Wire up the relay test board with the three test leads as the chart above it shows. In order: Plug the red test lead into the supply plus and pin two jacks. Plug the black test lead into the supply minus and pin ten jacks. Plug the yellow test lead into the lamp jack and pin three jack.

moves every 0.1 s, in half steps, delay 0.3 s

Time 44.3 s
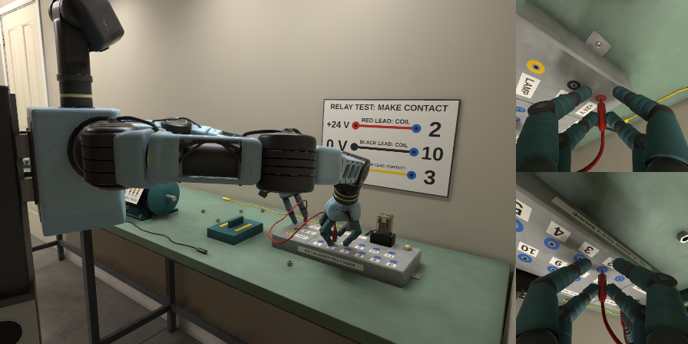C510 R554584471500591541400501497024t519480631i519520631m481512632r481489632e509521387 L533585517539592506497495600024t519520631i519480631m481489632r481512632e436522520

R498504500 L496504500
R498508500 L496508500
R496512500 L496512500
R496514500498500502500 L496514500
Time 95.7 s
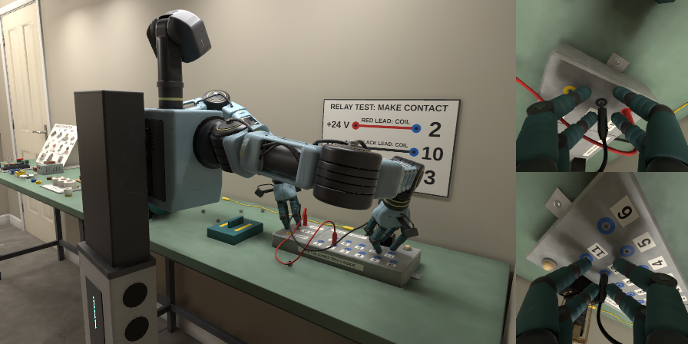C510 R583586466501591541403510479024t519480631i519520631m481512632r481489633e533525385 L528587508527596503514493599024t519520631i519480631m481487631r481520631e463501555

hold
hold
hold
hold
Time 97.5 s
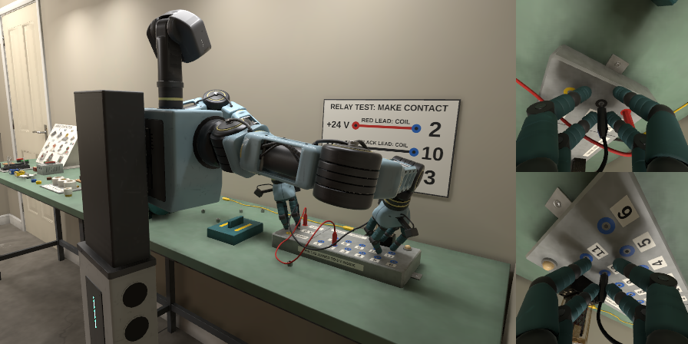C510 R583586466501591541403510479024t519480631i519520631m481512632r481489633e533526385 L527587508527596503514493599024t519520631i519480631m481489632r481511633e463501556

L498508498500498522500
L498508500501500516500
L498504500501500510500
L496504500
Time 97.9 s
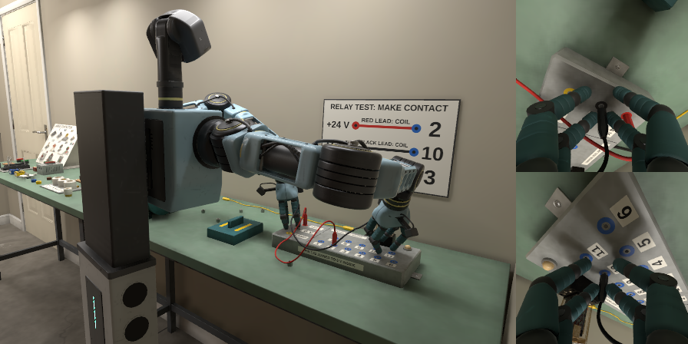C510 R583586466501591541403510479024t519480631i519520631m481512632r481489633e533525385 L527588508518598502514495599024t519520631i519480631m481489631r481512633e465503555

hold
hold
Rm500509499r500489498 L496500500m500489499r500510498
R498498500m500511498r500487497 L496498500m500488499r500512497
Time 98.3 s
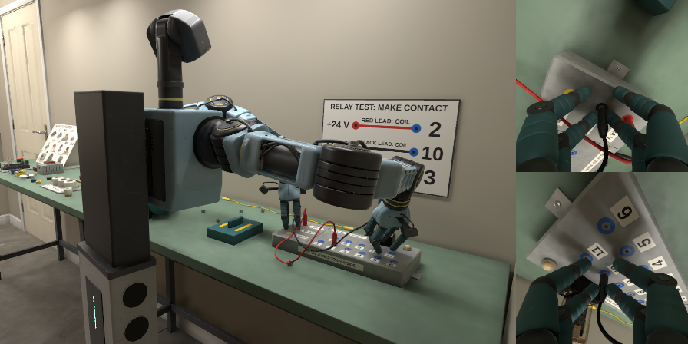C510 R583586466501591541403510479024t519480631i519520631m481512632r481489633e533525385 L527588508512599503514496599024t519520631i519480631m481489631r481512633e466505553

Rm500512498r500486497 Lm500487499r500512497
Rm500506499r500494499 Lm500493500r500506499
Rm500500501r500500501 Lr500500501
R496496500r500503501 L496496500500500498500
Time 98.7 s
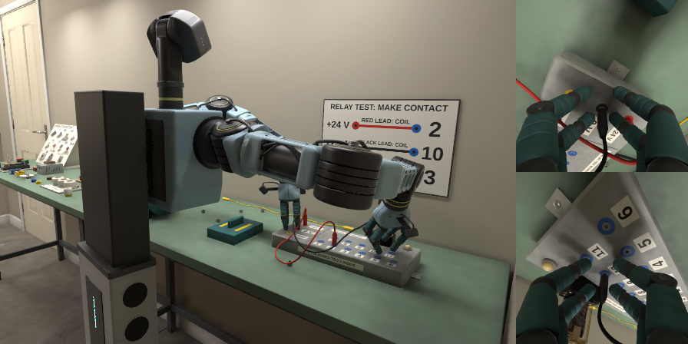C510 R583586466501591541403510479024t519480631i519520631m481519631r481481631e533526385 L527588508512599503514496599024t519520631i519480631m481481631r481519631e466505553

R496494502 L496492502497500490500m500500501r500498501
R496490502 L494484502495498480500m500501501
R496488504m500499500 L492480503492498471500m500502500r500499500
R494486504 L492478503492498467500m500503500
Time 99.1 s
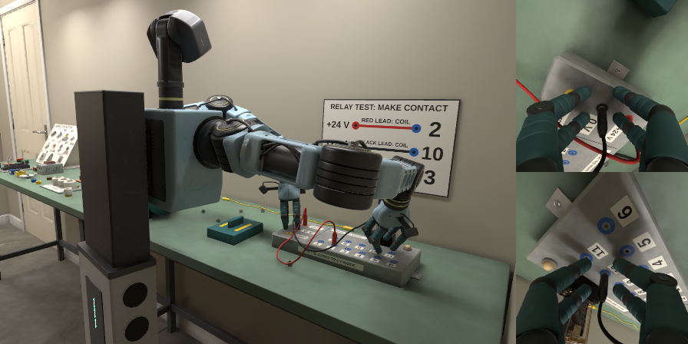C510 R583586466501591541403510479024t519480631i519520631m481521631r481479631e533526385 L527587508513599502514496599024t519520631i519480631m481477631r481521631e466504554

R494488504 L492480501490500467500
R496488502 L492484501490500471500
L494490498493500480500
L496494498
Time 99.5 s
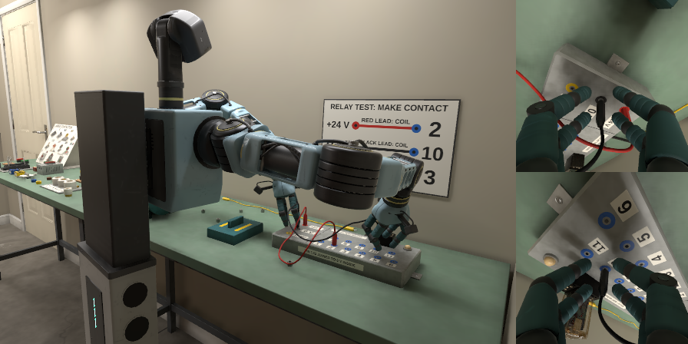C510 R582584467501591541403510479024t519480631i519520631m481520631r481480631e533525385 L527584509529596499513497599024t519520631i519480631m481479631r481521631e462500558

hold
L498498500500500498500
R496498500
hold
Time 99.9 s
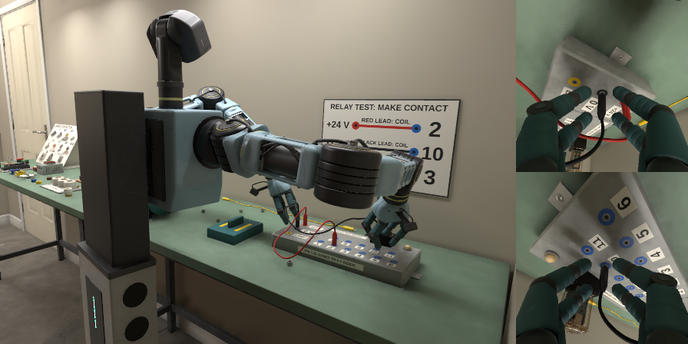C510 R582583467501591541403510479024t519480631i519520631m481520631r481480631e533525385 L527583508540592495512500599024t519520631i519480631m481480631r481520631e458497561

hold
hold
hold
L496500500
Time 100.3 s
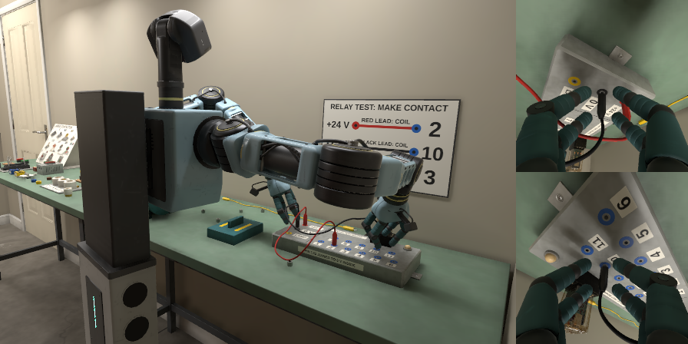C510 R582583467501591541403510479024t519480631i519520631m481520631r481480631e533525385 L527582508540591495512500599024t519520631i519480631m481480631r481520631e458497562

hold
hold
hold
Lm500505500r500495500
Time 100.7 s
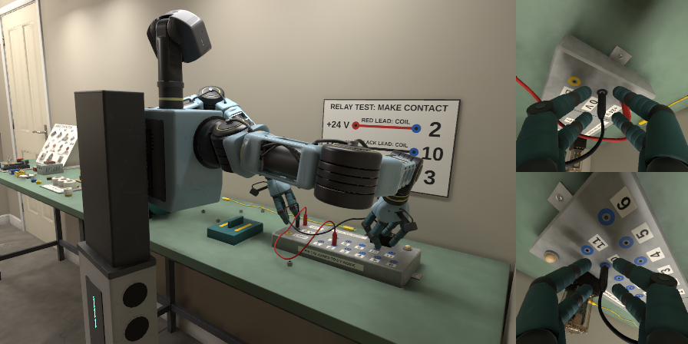C510 R582583467501591541403510479024t519480631i519520631m481520631r481480631e533525385 L527583509540591495512500599024t519520631i519480631m481480631r481520631e458497562

Lm500520493r500480493
Lm500522491r500478491
Lm500521490r500479490
Lm500520488r500480488
Lm500520488
hold
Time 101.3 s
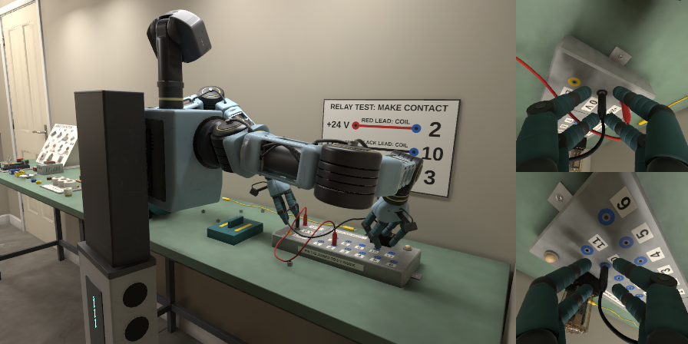C510 R582583467501591541403510479024t519480631i519520631m481520631r481480631e533525385 L527583509540591495512500599024t519520631i519480631m481492628r481509628e458497562

hold
hold
hold
Rm500482495r500517496
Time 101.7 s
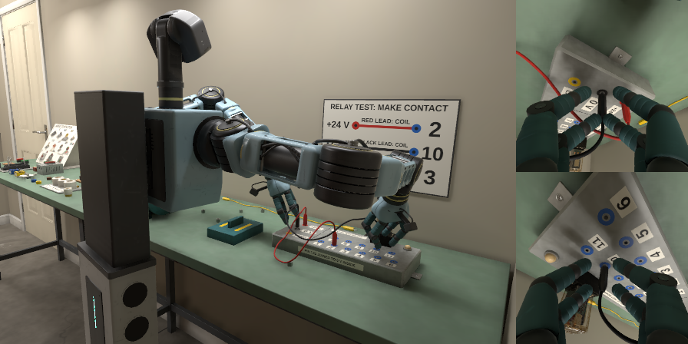C510 R582583467501591541403510479024t519480631i519520631m481520631r481480631e533525385 L527583509540591495512500599024t519520631i519480631m481492627r481509628e458497562

Rm500478491r500522491
Rm500478490r500522490
Rm500480488r500520488
Rm500480488r500520488
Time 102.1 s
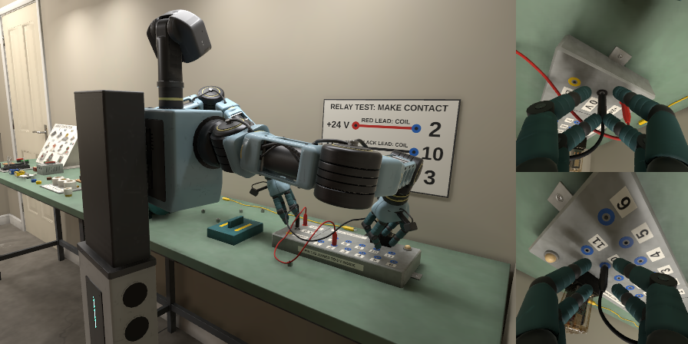C510 R582583467501591541403510479024t519480631i519520631m481518631r481482630e533525385 L527583509540591495512500599024t519520631i519480631m481492627r481509628e458497562

hold
hold
hold
hold
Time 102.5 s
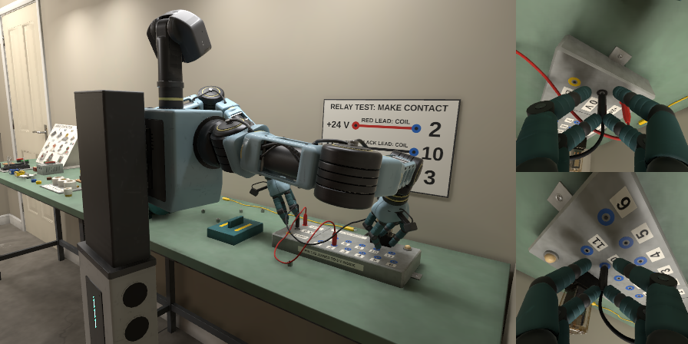C510 R582583467501591541403510479024t519480631i519520631m481509628r481491628e533525385 L527583509540591495512500599024t519520631i519480631m481492627r481509628e458497562

hold
R498504500 L498506500
R498510500 L498512500
R498516500 L498518500
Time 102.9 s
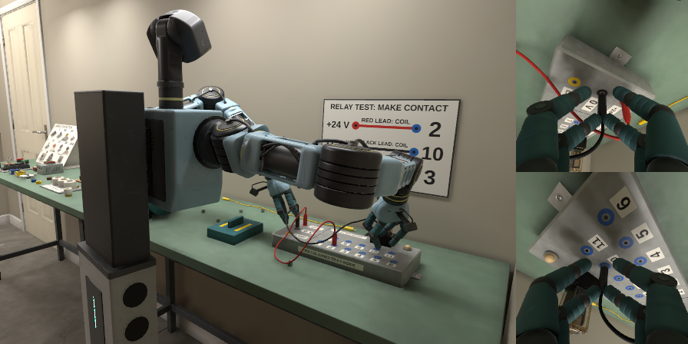C510 R582583467501591541403510479024t519480631i519520631m481509628r481491628e533525385 L527583509540591495512500599024t519520631i519480631m481492627r481509628e458497562

R498522500 L498522500
R500528500 L500526502
R500530500 L500530502e509508491
Le509508491
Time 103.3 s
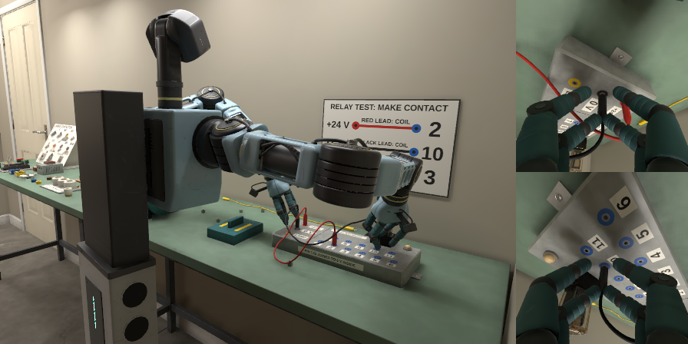C510 R582584467501591541403511479024t519480631i519520631m481509628r481491627e534525386 L526583508541591495512500599024t519520631i519480631m481493627r481509627e458498561

hold
R500514498 L500512502
R500506500 L500506502
R500500500 L500500502
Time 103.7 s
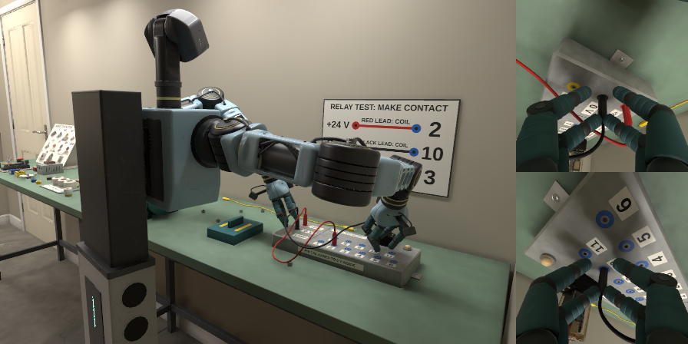C510 R582585467502591542403511479024t519480631i519520631m481509627r481491627e534525386 L526585508542591495512500599024t519520631i519480631m481493626r481509627e459498561

R500494500 L500494502
hold
hold
hold
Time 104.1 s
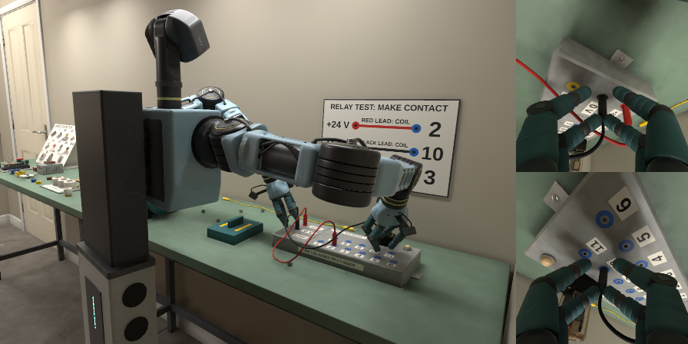C510 R582585467501591542403511479024t519480631i519520631m481509627r481491627e534525386 L526585508541591495512500599024t519520631i519480631m481493626r481509627e459498561

hold
Rm500513504r500487505 Lm500485505r500513504
Rm500516505r500484505 Lm500482505r500516505
Rm500517505r500483505 Lm500480506r500517505
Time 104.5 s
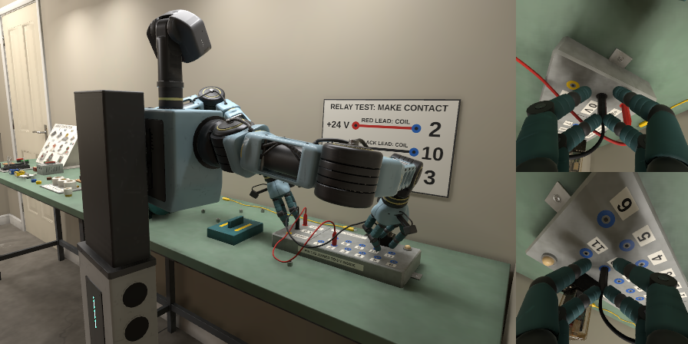C510 R582585467501591541403510479024t519480631i519520631m481509627r481491627e534525386 L527584509540591495512500599024t519520631i519480631m481492627r481509627e459498561

R498498498m500508502r500492502 L496498500m500491502r500508502
R498494496m500500499r500500499 L494494498m500499500r500499500
R497488490m500496499r500503499 L488488501m500504499
R495476484500498498500r500503499 L478476504502500500500r500497499
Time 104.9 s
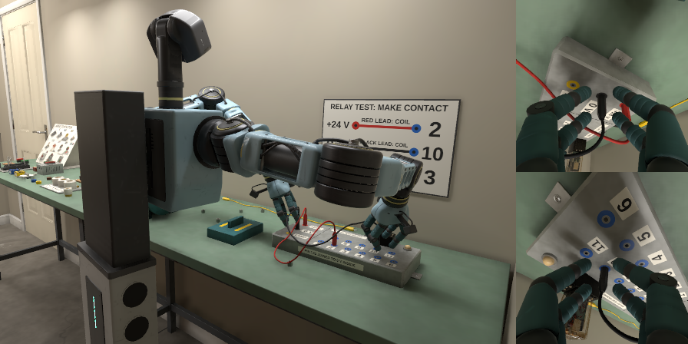C510 R582584467501591541403510479024t519480631i519520631m481524632r481476632e534525385 L527584509540591495512500599024t519520631i519480631m481476632r481524632e458498561

R495462480500498496500 L471464508506502500500
R493446482501494490500 L463448515512504497500
R493434488503490484500r500501500 L458436525518508495500
R490428507502486476500e485510489 L457430539526512494500
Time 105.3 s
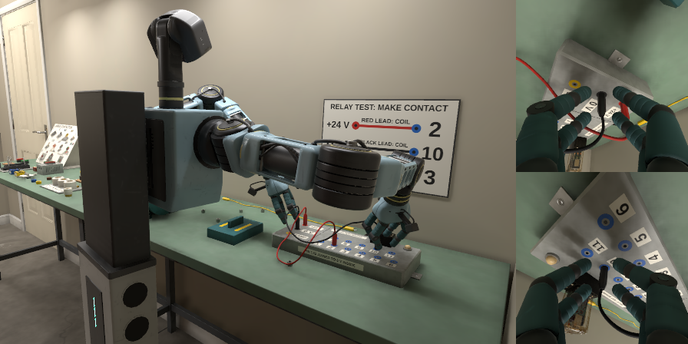C510 R582582465501591541403511479024t519480631i519520631m481521631r481479631e532525385 L525582509540591495512500599024t519520631i519480631m481479631r481521631e457496562

R488430527500482470500e496508498 L458432553532514496500e448440504
R483440547497480464500 L457442567538514501500
R482452563495480462500 L458454579540514505500
R481460572491480463500 L458462587543514509500
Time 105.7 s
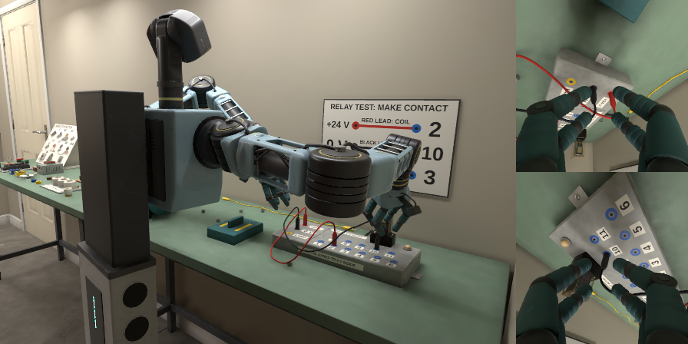C510 R581571464509590542406522473024t519480631i519520631m481520631r481480631e529527382 L518571514543590504517488598024t519520631i519480631m481479631r481520631e450488564

R479466578487480465500 L458466589541514511500
R478468580485482465500 L458468589541514517500
R478468580483482465500 L458470589540512521500e460472501
R477466578480484467500 L460468587538512525500e466476498
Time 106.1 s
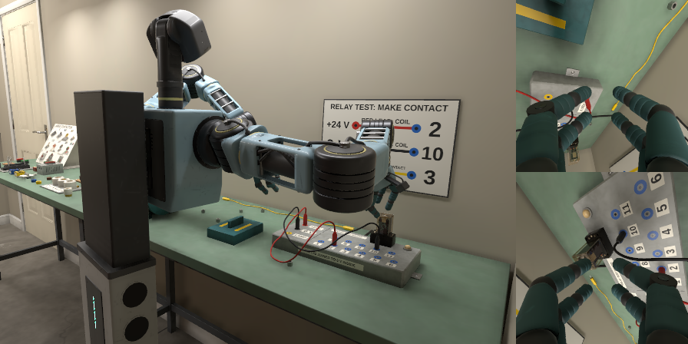C510 R579562477525588540419542459024t519480631i519520631m481520631r481480631e534524386 L510562530542588523528463589024t519520631i519480631m481479631r481520631e439478566

R477468576478484468500 L460470587534510528500e468480498
R477472576476484470500 L462472585532510530500
R477480576474484472500 L460480587528510534500
R477492576470486476500e542442611 L456492589525510536500
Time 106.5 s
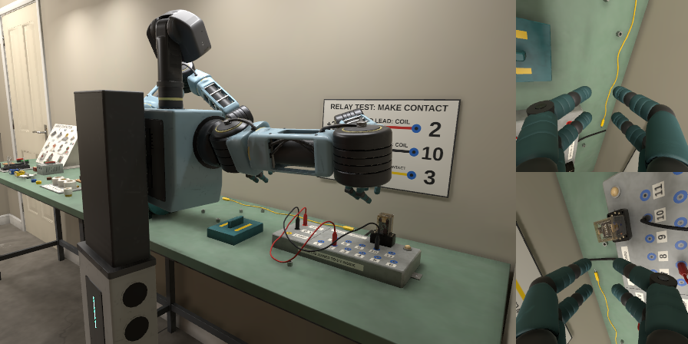C510 R576557489538586533432550447024t519480631i519520631m481520631r481480631e541518393 L504557544534586538539451578024t519520631i519480631m481479631r481520631e433475566

R475508576469486480500 L453508594521508537500
R475524574469488482500 L447524598517508537500
R475536574469488486500 L443536600513506537500
R475542574467488488500 L443542602509506539500
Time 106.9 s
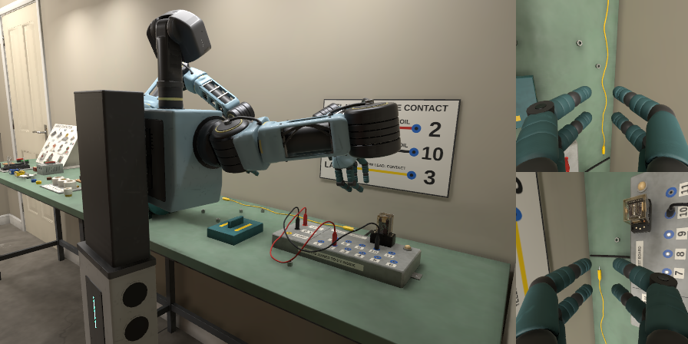C510 R573554502549584523445550433024t519480631i519520631m481520631r481480631e550509410 L497554559520584550554448567024t519520631i519480631m481479631r481520631e428473567

R475544574465488490500 L443546602507506540500e482554551
R475546574465488492500 L443546602503508540500e474576564
R475546574466488494500 L443548602501508540500e467592569
R475548574466488498500 L445552600497508538500e468594558
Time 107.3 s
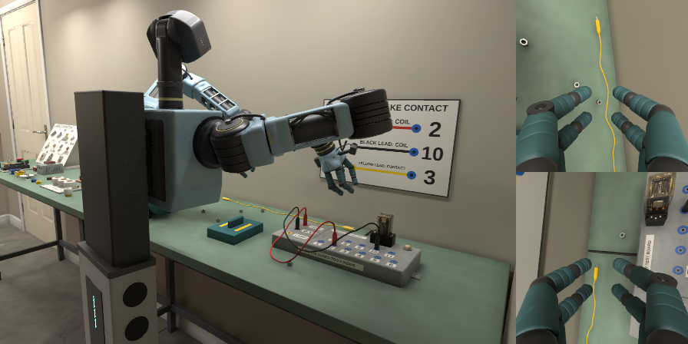C510 R569560515555583510454539420024t519480631i519520631m481520631r481480631e554503432 L487560577503583555567458561024t519520631i519480631m481479631r481520631e424477572

R477552568468488500500 L448556592495506538500e477586546
R482558555470490502500 L455560577492506535500e490570531
R487564543474490504500 L466564561492506531500e504564522
R492566529478492504500 L477566544492504525500e513554515
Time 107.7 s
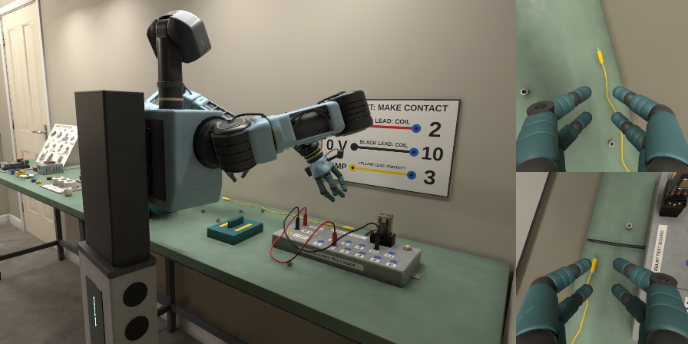C510 R565569528557582495461521410024t519480631i519520631m481520631r481480631e552503456 L478569595486583554578476557024t519520631i519480631m481479631r481520631e419490583

R495562518482492505500 L486562529491504521500
R497548510486494503500 L491548517493502515500
R498532504492496503500 L495532508495502508500
L496516502
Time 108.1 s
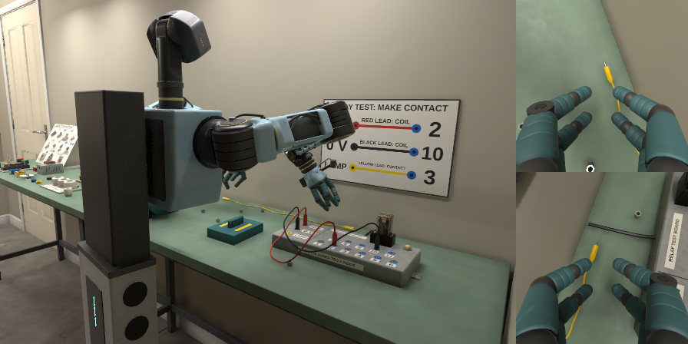C510 R563580535556582484466505406024t519480631i519520631m481520631r481480631e546509471 L472580605472582550583494556024t519520631i519480631m481479631r481520631e417502588

R500504498
R500500498500500500500
hold
hold
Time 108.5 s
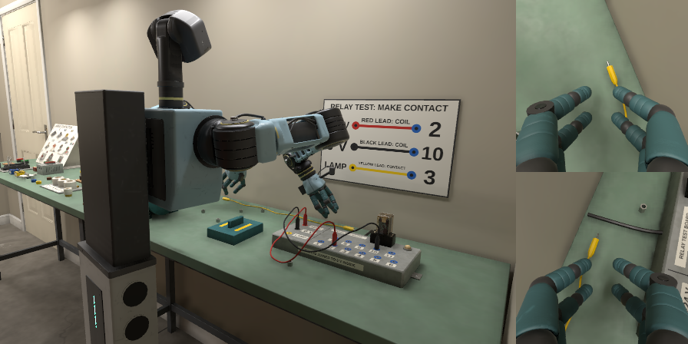C510 R563586537555582481468500405024t519480631i519520631m481520631r481480631e544513476 L471586607468582548583500555024t519520631i519480631m481479631r481520631e420506588

L500498498
hold
R500498496 L502498496
R502498496 L502496496
hold
L500498496
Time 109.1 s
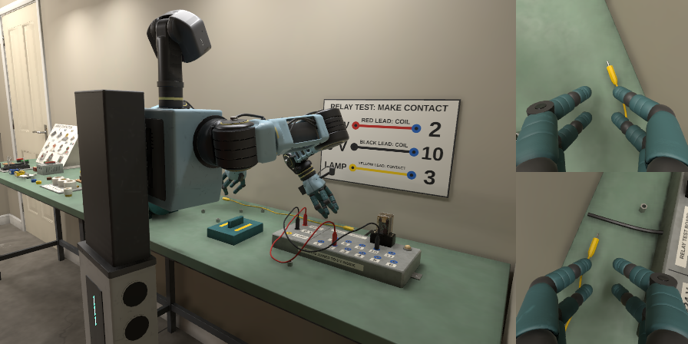C510 R563586537555582481468500405024t519480631i519520631m481520631r481480631e544514476 L471586607469582548583500555024t519520631i519480631m481479631r481520631e420506588

hold
hold
R504502496500500496500t500488500i500511500m500512500r500488500 L498500502504500504500
R508504493497500490500t500486500i500514500m500514500r500486500 L497502508509500507500
R517508491495500482500t500488500i500512500 L495506518517502511500e522518498
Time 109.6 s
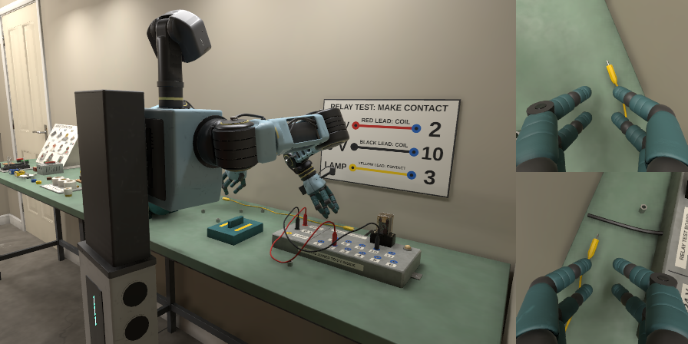C510 R563586537555582481468500405024t519480631i519520631m481520631r481480631e544514476 L471585607469582548583500555024t519520631i519480631m481479631r481520631e420506588

R527512488490498473500 L492512527525502516500e528528498
R535514485487498465500 L490518535531502520500e538534495
R541518485487498459500 L489520541538502523500e547532491
R543520483487498457500 L489520541540502525500e553532486
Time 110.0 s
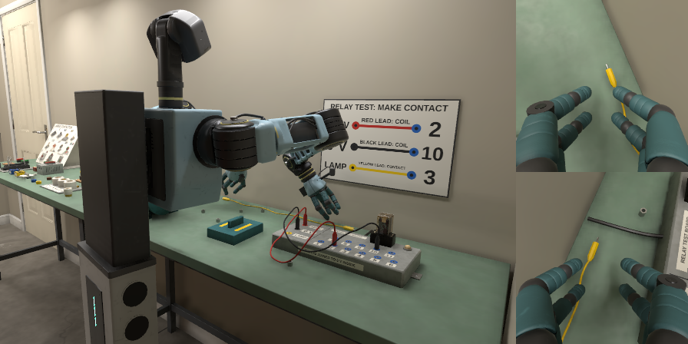C510 R565587536559579480468500405047t519468631i519531631m481531631r481469631e543514477 L471586609466579551584500555024t519520631i519480631m481479631r481520631e422507588

R543522483487498457500 L489520541540504525500e557530482
R537522485487498463500 L488522535536502522500
R529522488490498469500 L490524531529502518500
R519522491494498478500e487542513 L493522521521502513500
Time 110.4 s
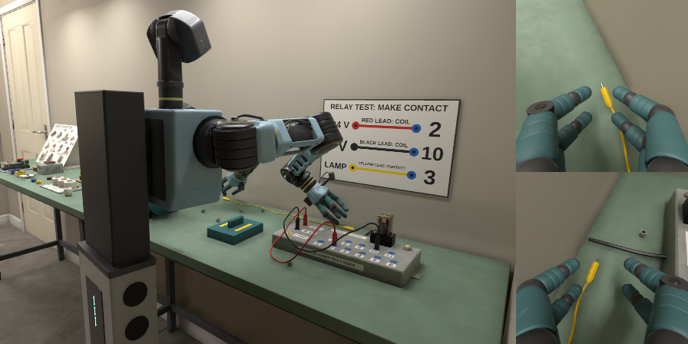C510 R572589534575562475469500405051t519466631i519534631m481534631r481466631e540517481 L469589616457561566584500554024t519520631i519480631m481479631r481520631e429512587

R510520493497498486500e494540502 L495522510513502507500e514536497
R504516496 L496516502e500530500
R502512496 L498512500e496528502
R500506498500500498500
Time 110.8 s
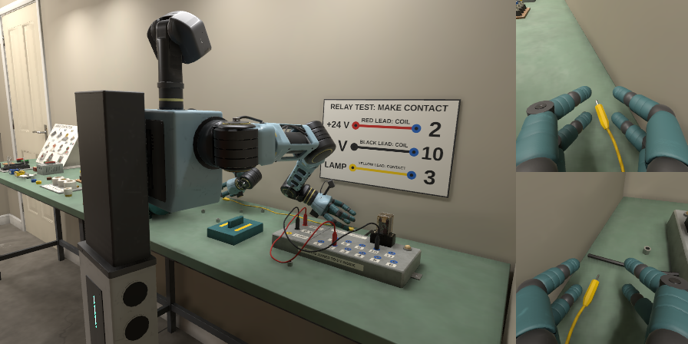C510 R578593532586544473470500405051t519466631i519534631m481534631r481466631e537524485 L467593622452543576585500553024t519520631i519480631m481479631r481520631e437518584

hold
hold
hold
hold
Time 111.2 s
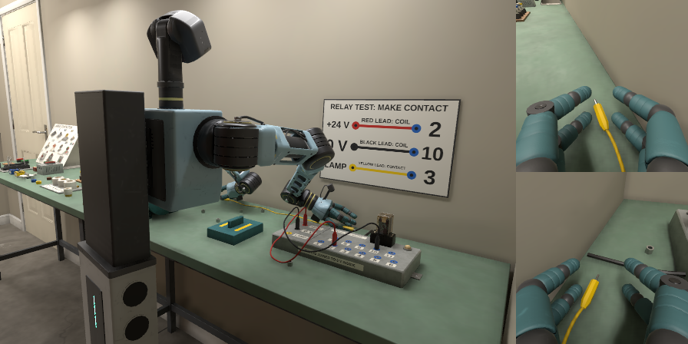C510 R579596531587541472470500405051t519466631i519534631m481534631r481466631e536528485 L467596623452540578585500553024t519520631i519480631m481479631r481520631e436522584

R500500498 L500500496
R500504498 L500502496
R500506498 L500504498
R500506496 L498506498
R498504496 L498506498
R500498498 L500498498
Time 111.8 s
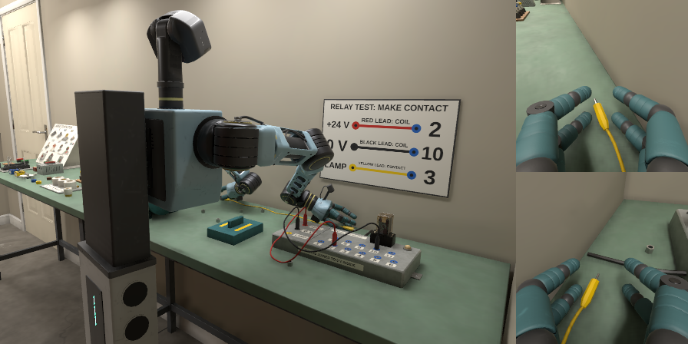C510 R579596532587541472470500405051t519466631i519534631m481534631r481466631e536528485 L467596623452540578585500553024t519520631i519480631m481479631r481520631e437522584

R500498498 L500496498
Rm500501500
hold
Rm500501500
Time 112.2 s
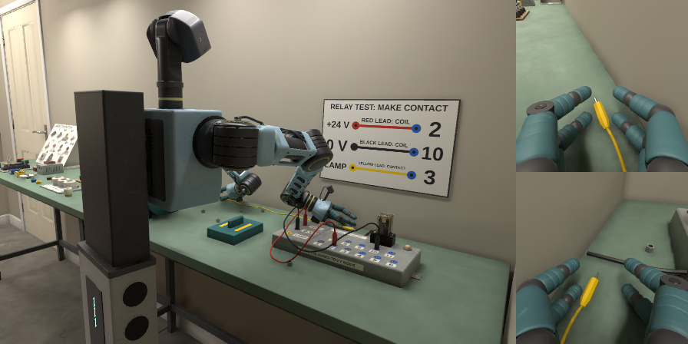C510 R579596531587540472470500405051t519466631i519534631m481533631r481466631e536529485 L467597623452540578585500553024t519520631i519480631m481480631r481520631e437523584

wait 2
L500500498
L500504498
L498506498
L498506498
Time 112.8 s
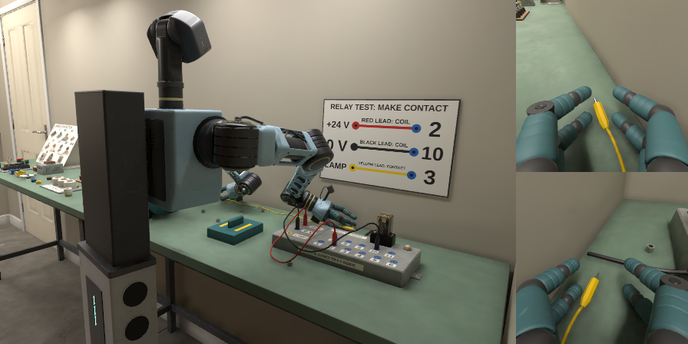C510 R579596531587541472470500405051t519466631i519534631m481534631r481466631e536528485 L467596623452540578585500553024t519520631i519480631m481480631r481520631e437523584

L498498498
hold
Lr500499500
hold
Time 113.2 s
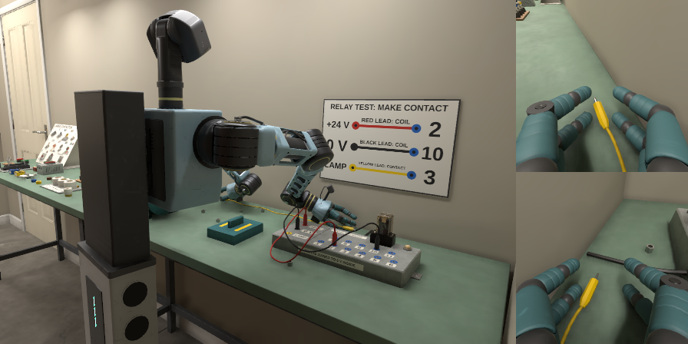C510 R579596531587541473470500405051t519466631i519534631m481534631r481466631e536528485 L467597623452540578585500553024t519520631i519480631m481480631r481521631e437523584

Rm500499500
hold
Rt500512500i500488500m500488500r500512500
hold
Rt500512500i500488500m500488500r500512500
Rt500506498i500491498m500491498r500509498
